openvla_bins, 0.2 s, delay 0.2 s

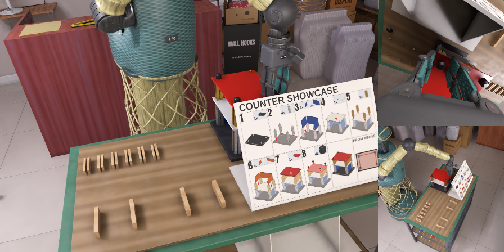R 262 -109 977, 8 83 56, -92 27 -27, 35. Camera 1491, -8 -83 -56

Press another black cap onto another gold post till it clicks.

127 117 121 128 128 128 81
